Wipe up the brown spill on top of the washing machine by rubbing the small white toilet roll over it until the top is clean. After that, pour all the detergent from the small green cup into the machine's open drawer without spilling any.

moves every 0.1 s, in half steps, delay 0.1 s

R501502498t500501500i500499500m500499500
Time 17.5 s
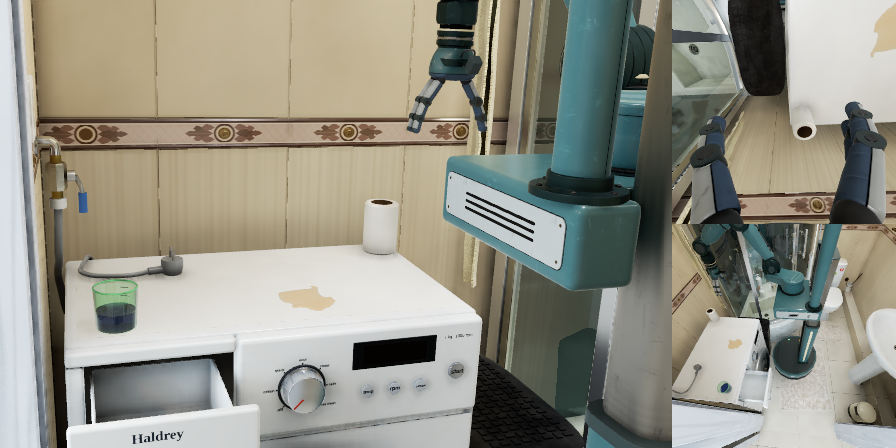C515 R545537567500600500405500469106t500437622i510562623m490562623e570456522

R495510507502502501500t500509500i500491500m500491500
R484524522504502502500t500512502i500495502m500495502
R473540538506504502500t500521504i500485503m500485503
R465552552508506501500t500501499i500497499m500497499
R458558558508506501500t500497498i500500498m500500498
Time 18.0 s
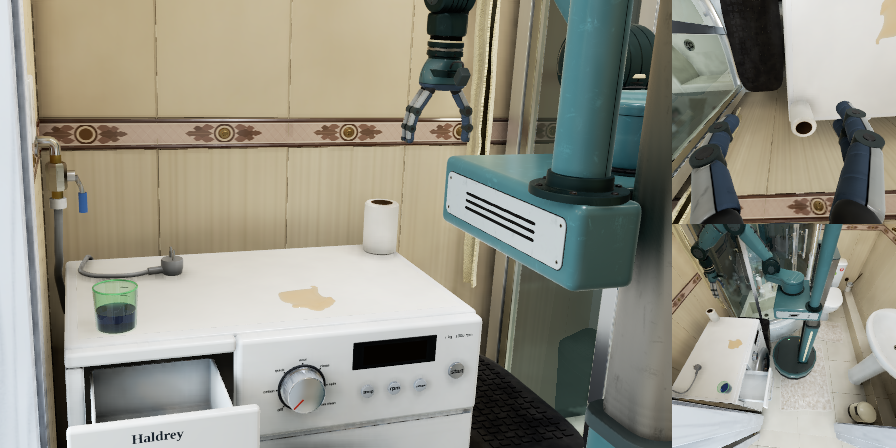C515 R539545575499600504404500472083t500453625i510550626m490550626e565461528

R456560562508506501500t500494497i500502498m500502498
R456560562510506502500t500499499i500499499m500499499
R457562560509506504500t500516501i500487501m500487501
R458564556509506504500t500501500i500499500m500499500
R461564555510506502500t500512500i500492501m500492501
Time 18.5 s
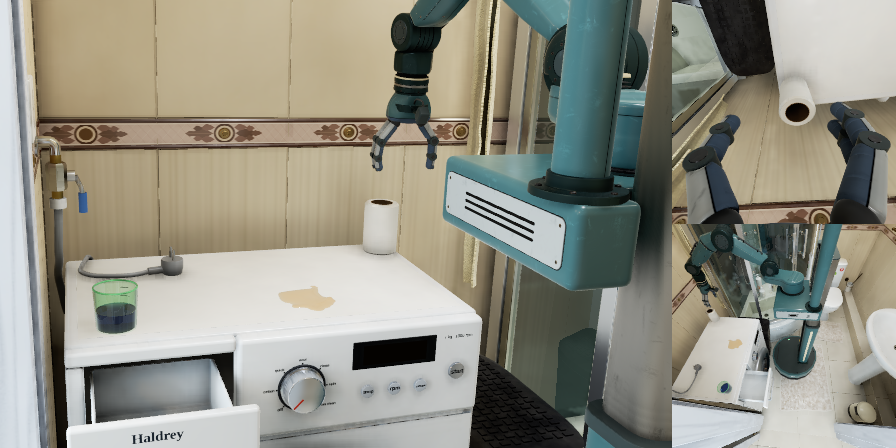C515 R528561591498599510403500477076t500455624i510546624m490546624e554477541

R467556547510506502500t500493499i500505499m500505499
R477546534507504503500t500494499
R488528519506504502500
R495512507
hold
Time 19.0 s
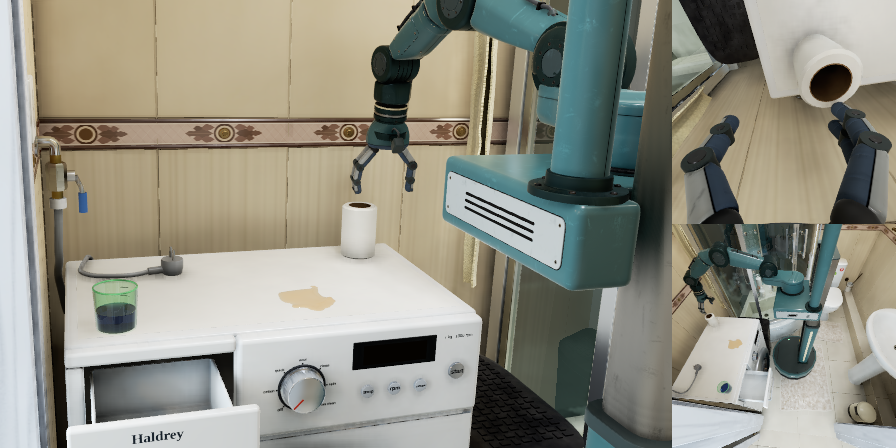C515 R522571599497599515402500481087t500449623i510550623m490550623e548489545

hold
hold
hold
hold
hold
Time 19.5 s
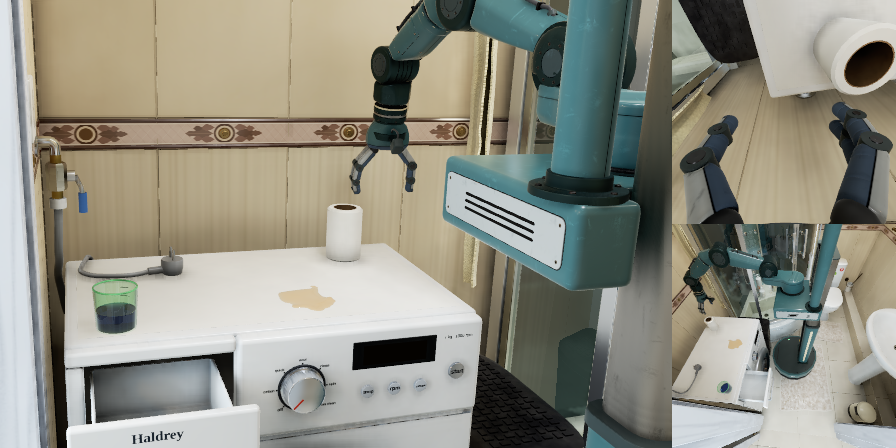C515 R522571599497599515402500481088t500448622i510550623m490550623e548489545

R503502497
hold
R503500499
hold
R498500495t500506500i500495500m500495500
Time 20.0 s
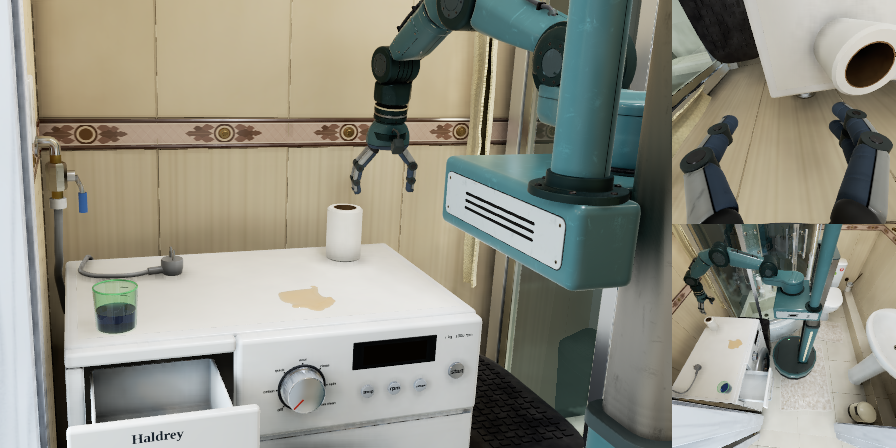C515 R522571599497599515402500481088t500448622i510551623m490551623e548489545

R481502483498500499500
R461502470496500498500
R444500458496500498500i500496500m500496500
R438504452496500500500
R443520456494498499500i500500499m500500499
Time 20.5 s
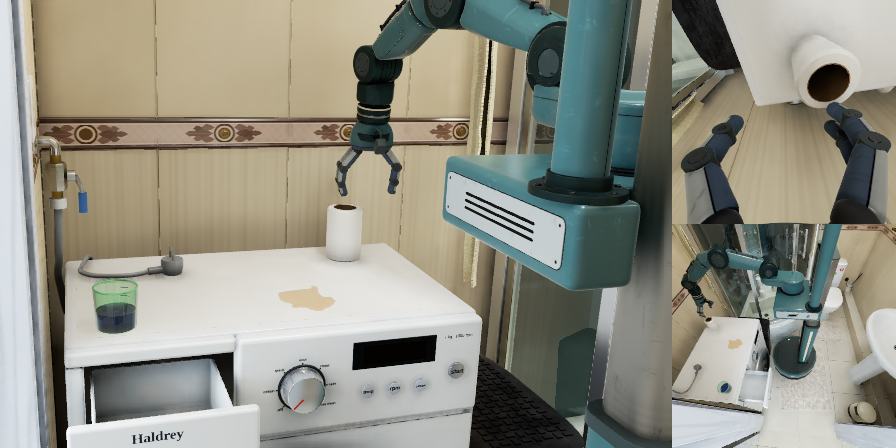C515 R511571591498599513402500481076t500454622i510544623m490544623e541488542

R454540465t500506500i500494500m500494500
R476562481498500499500t500501500i500499500m500499500
R493574491
R503570497i500502500m500502500
R503552499
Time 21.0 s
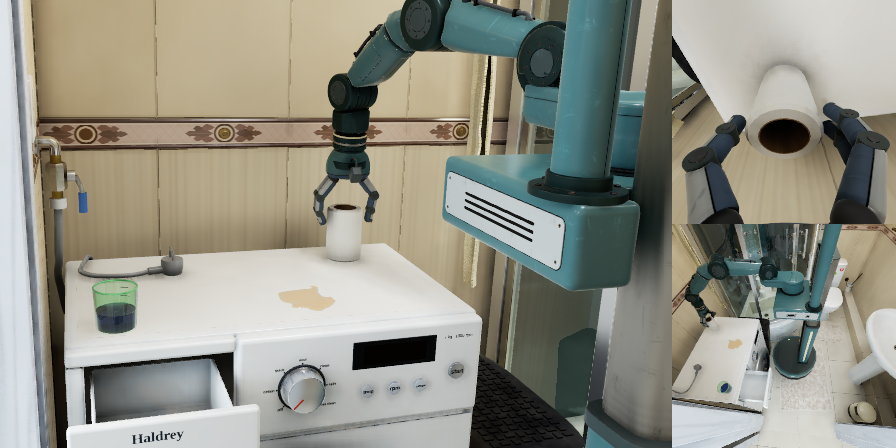C515 R504585586499599510402501480072t500456623i510542623m490542623e535496541

R503528499
R503510499
hold
hold
Rt500506500i500495500m500495500
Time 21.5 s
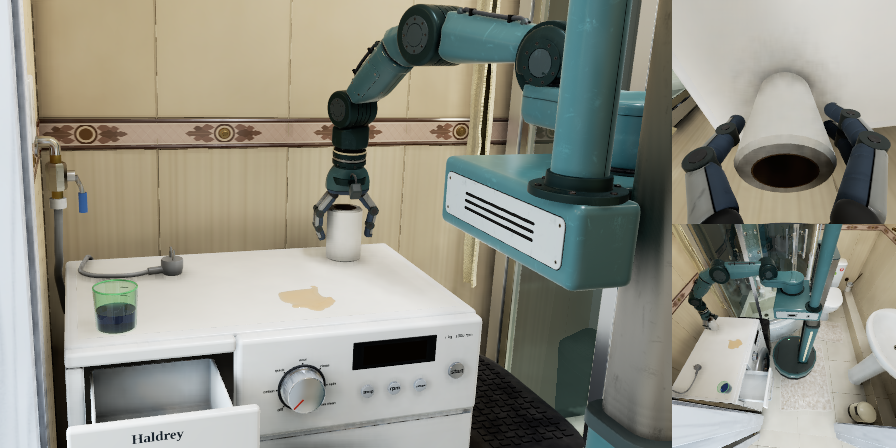C515 R504590586498599510402500480073t500455623i510543623m490543623e534502542

hold
Ri500495500m500495500
Ri500495500m500495500
Ri500495500m500495500
Rt500501500i500495500m500495500
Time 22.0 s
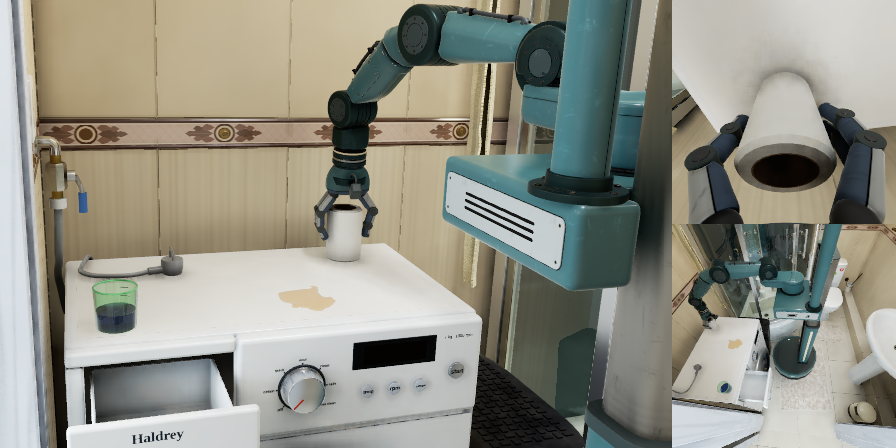C515 R504590586498599510402500480062t500461623i510537623m490537623e534502542

Rt500502500i500495500m500495500
Rt500498500i500499500m500495500
Rt500503500i500498500m500498500
Rt500510499i500494499m500494499
Rt500517498i500489499m500491499
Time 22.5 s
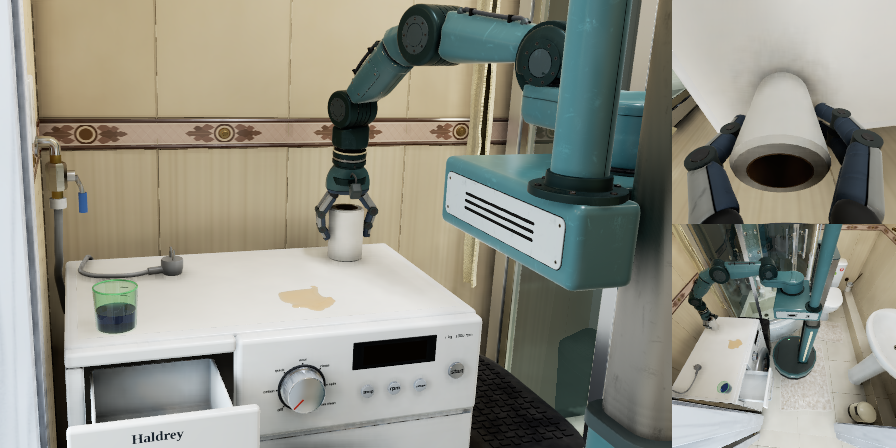C515 R504590586498599510402500480058t500461622i510534623m490533623e534502542

Rt500516498i500488499m500489499
Rt500517497i500486498m500487498
Rt500516498i500485498m500486498
hold
Ri500487498
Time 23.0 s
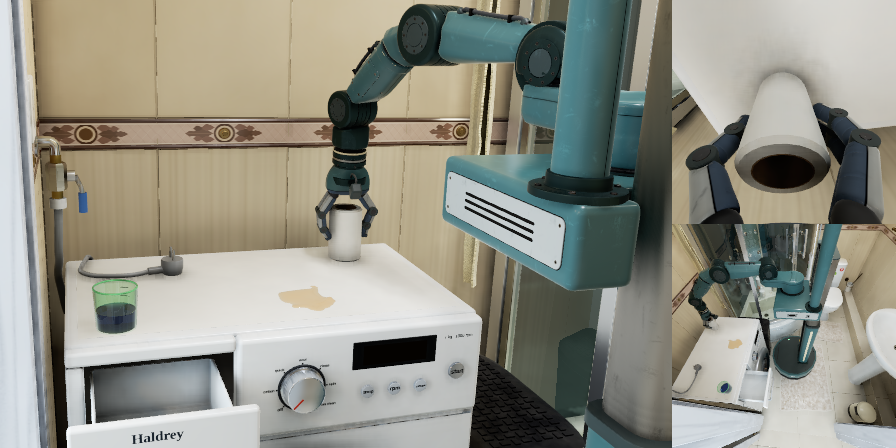C515 R504590586498599510402500480052t500465622i510531623m490531623e534502542

hold
R502494496
R497474488
R490456472
R477464438
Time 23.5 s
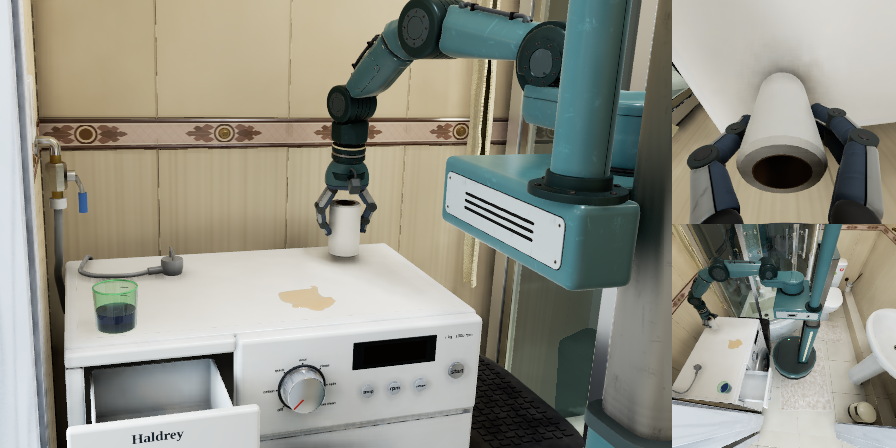C515 R503585584498599511402500480050t500466622i510530623m490530623e534496541

R464482411
R457494397
R458498395
R458500395
R459504398
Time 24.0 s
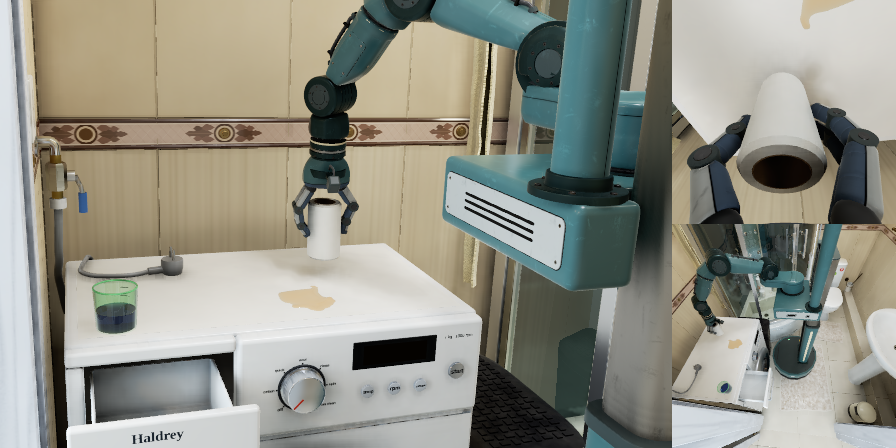C515 R493582558498599511402500480049t500466622i510530623m490530623e526485528

R462516405
R469528419
R484534452
R495534481
R500520496
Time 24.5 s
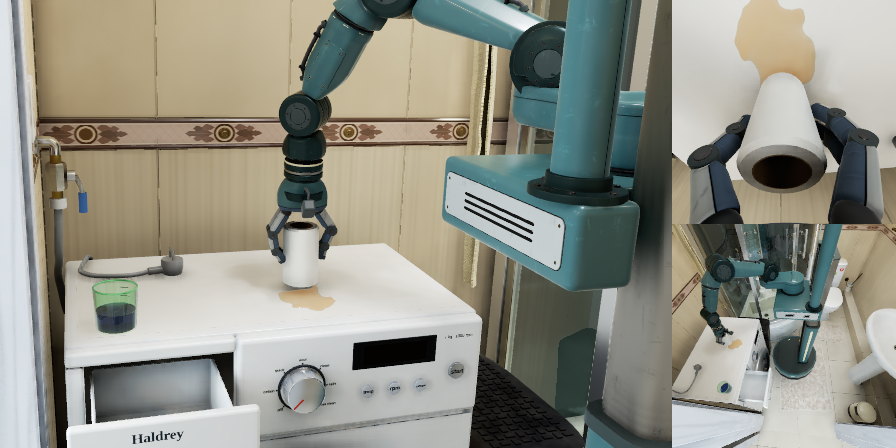C515 R486589541498599511402501480049t500466622i510530623m490530623e517487519

hold
R503502499
hold
R500500496
R483500480
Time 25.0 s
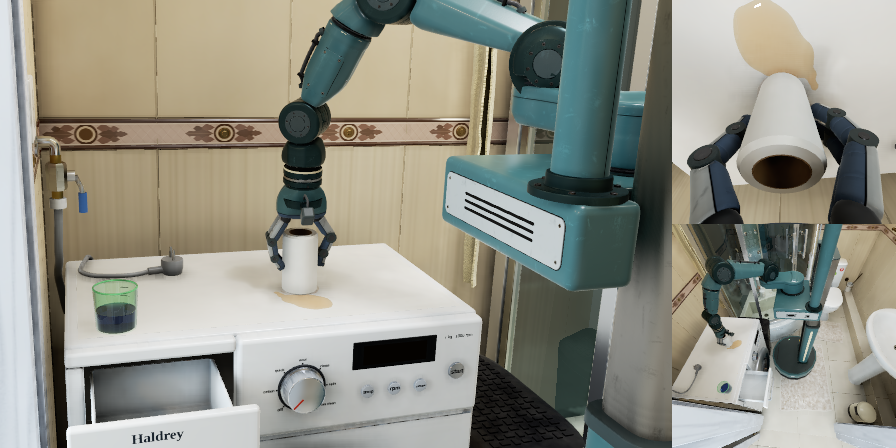C515 R485590541498599510402500480049t500466622i510530623m490530623e517487519

R469502461
R480502441
R504502430
R530502430
R548502440
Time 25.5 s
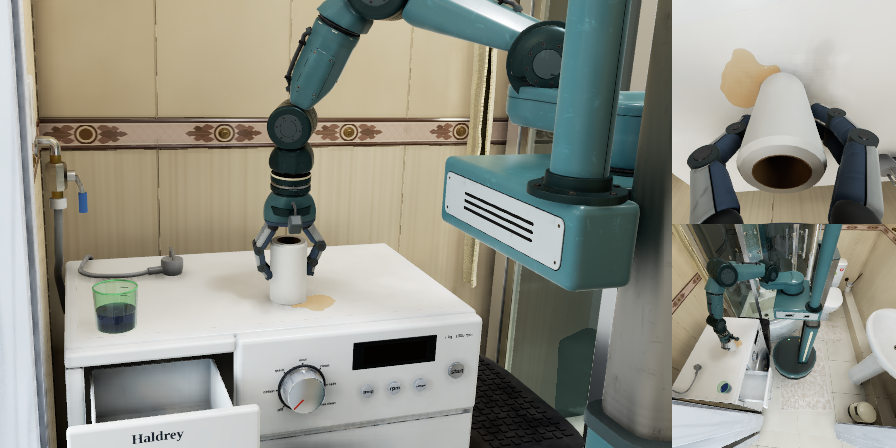C515 R484590526498599511402500480049t500466622i510530623m490530623e513485510

R561502459
R567502481
R563504510
R551504537
R531504559
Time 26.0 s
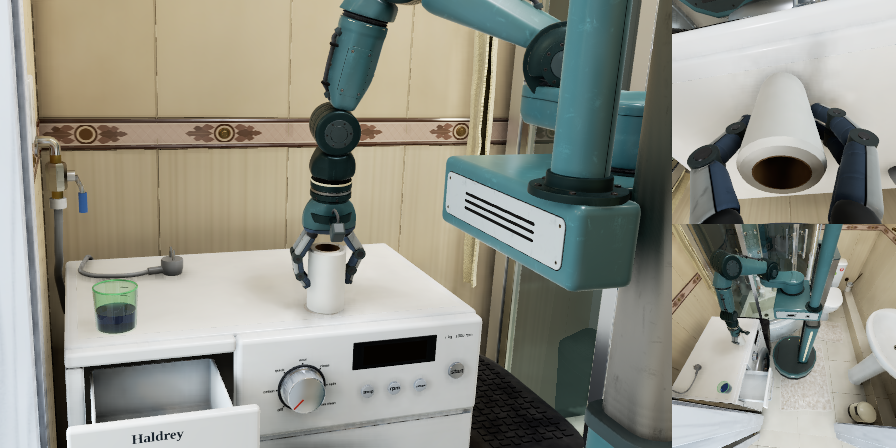C515 R499590524498599511402500480049t500466622i510530623m490530623e520481511

R509504571
R487504575
R470504570
R456504551
R448502525
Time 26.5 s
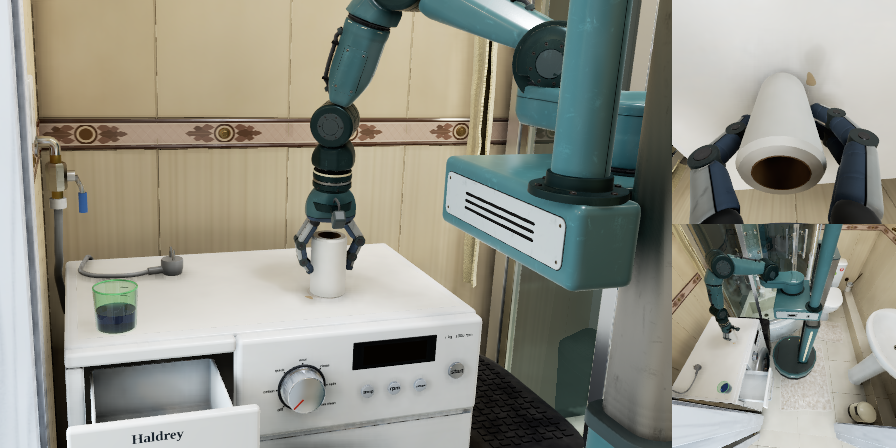C515 R496590540498599510402500480049t500466622i510529623m490529623e521483520

R447502491
R453502462
R471502446
R493504440
R522504444
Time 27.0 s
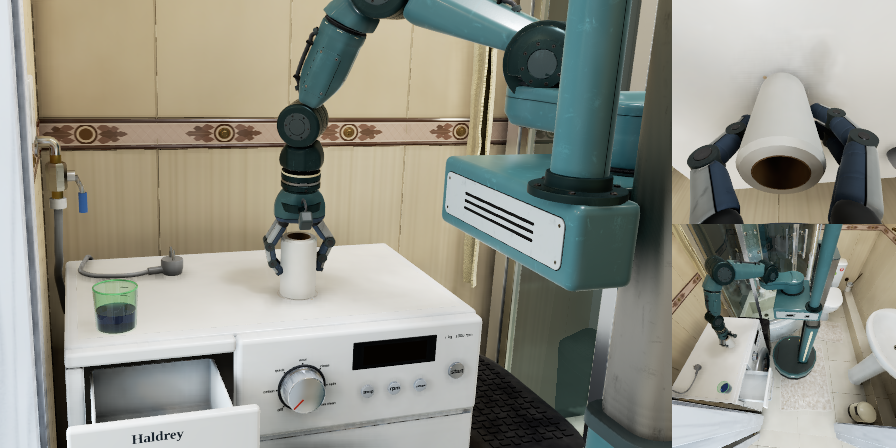C515 R485590532498599511402500480049t500466622i510529623m490529623e514485514

R541502455
R548502479
R541504505
R524504530
R505504544
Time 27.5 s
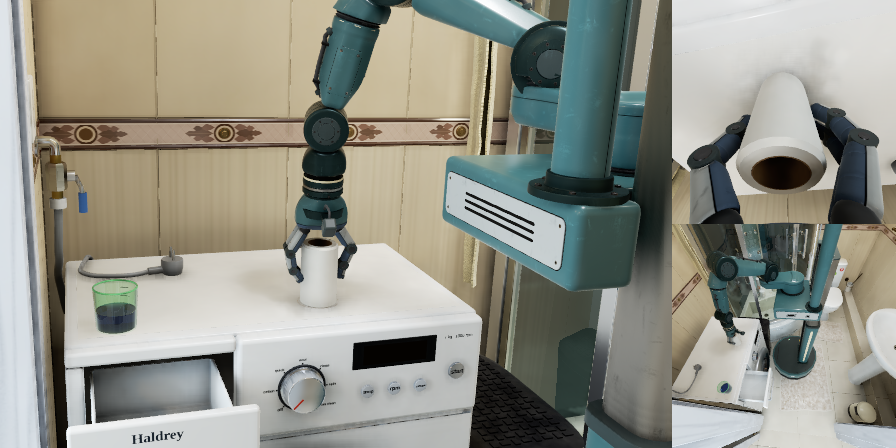C515 R494590530498599511402500480049t500466622i510529623m490529623e517482514

R487504540
R476502527
R473502502
R477504482
R488504482
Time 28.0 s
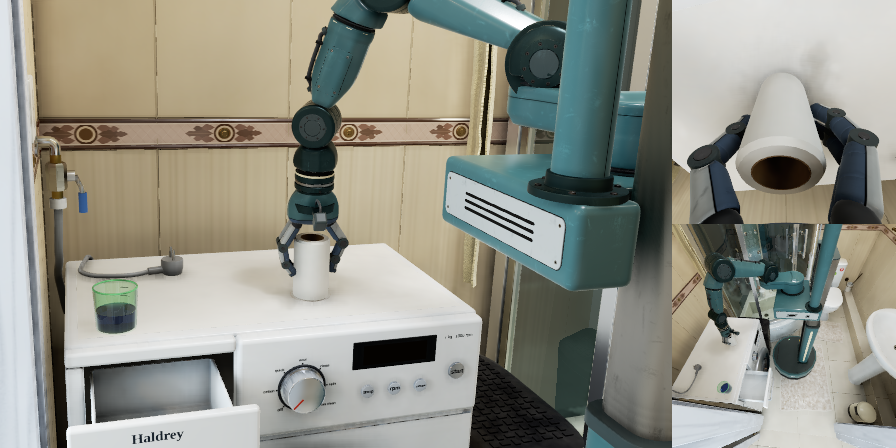C515 R489590533498599510402500480049t500466622i510529623m490529623e515484516

R495502491
hold
hold
R505478509
R508460523
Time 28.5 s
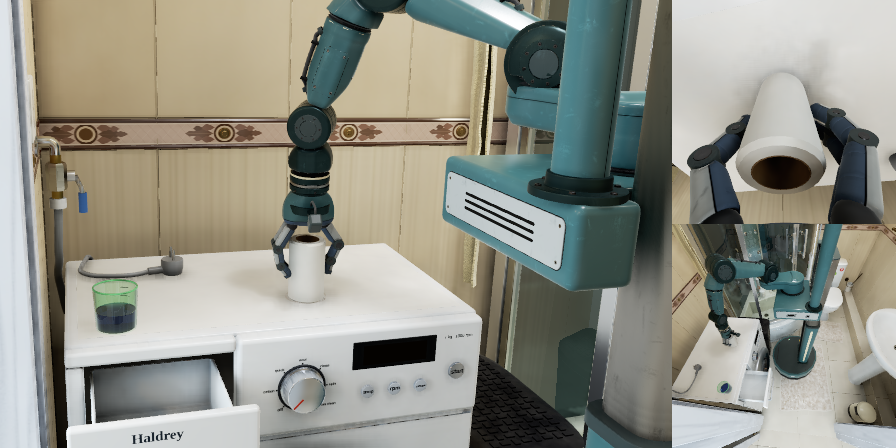C515 R489589533498599511402501480049t500466622i510529623m490529623e516482515

R518464554
R528480582
R532492598
R531498600
R532500598
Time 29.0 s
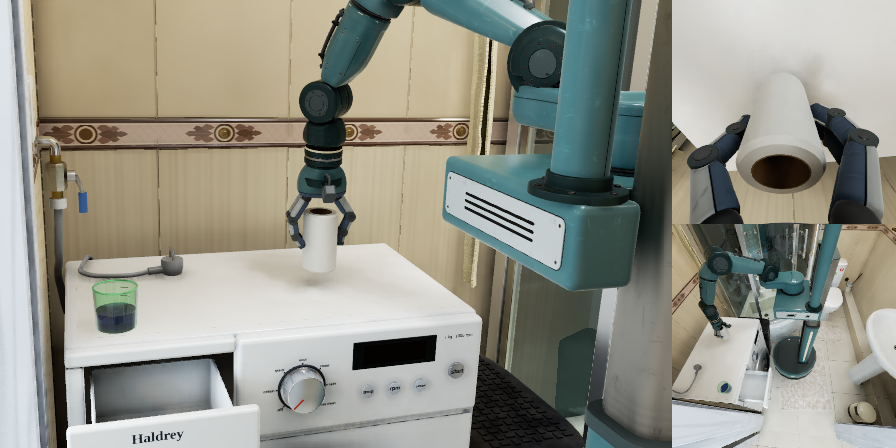C515 R495583554498599510402500480049t500466622i510529623m490529623e525482526

R534502599
R534502599
R532504598
R529516589
R525530574
